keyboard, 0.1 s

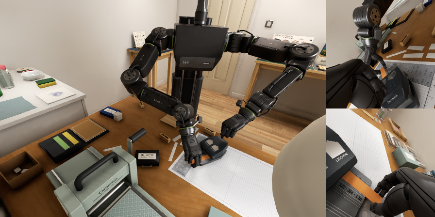R 137 503 418, -1 100 0, 34 0 -94, 19, tips 13 24 105, 20 55 105, 6 55 106, -8 34 55, -18 33 50. L 274 440 496, -18 98 -8, 90 20 40, 0, tips 18 -37 68, 14 -40 105, 5 -37 63, -9 -34 56, -19 -32 50. Base. Camera 520, 2 53 85, 100 -4 0

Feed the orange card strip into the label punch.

R> d2 w2 x15
